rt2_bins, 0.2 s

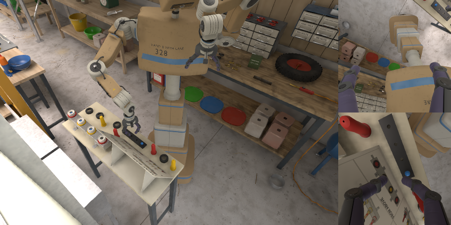R 378 -210 971, 0 0 -100, -50 87 0, 25, tips 0 -21 146, 0 21 147. L 291 155 1422, -27 1 -96, 0 -100 -1, 126, tips 0 75 146, 0 -74 147. Base. Camera 1095 70 1962, -68 -5 -73, -10 99 2

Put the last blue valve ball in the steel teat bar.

0 130 155 107 128 128 128 203 128 128 128 128 128 128 128 129 128 128 128 128 0 128 128 128 128 128 128 128 128 128
